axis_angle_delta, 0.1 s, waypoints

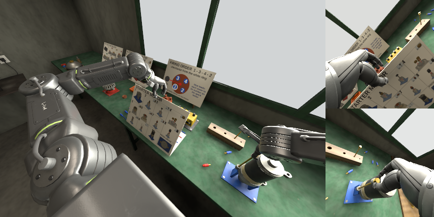R 479 -115 246, -1 0 -100, 89 -46 -1, 7, tips 13 26 104, 13 53 105, 6 38 53, -8 34 49, -18 34 43. L 453 358 317, 0 -1 -100, -98 18 0, 33, tips 12 -16 105, 20 -62 105, 5 -63 106, -8 -34 55, -18 -33 50. Base. Camera 115 55 665, 55 45 -71, 64 -77 0

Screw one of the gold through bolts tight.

right position: -0.1 0.0 0.0; rotation: 0.01 -0.01 1.00 48.8; gripper: 0.8; thumb: 0.0 -0.1 0.0; index: 0.0 0.0 0.0; middle: 0.0 0.0 0.0; ring: 0.0 0.1 0.0; little: 0.0 0.0 0.0
left position: 0.1 -0.1 0.0; rotation: 0.49 -0.74 -0.45 0.3; gripper: 3.5; thumb: 0.0 0.0 0.0; index: 0.0 0.0 0.0; middle: 0.0 -0.1 0.0; ring: 0.0 0.0 -0.1; little: 0.0 0.0 0.0
base: -0.1 0.0 0.0
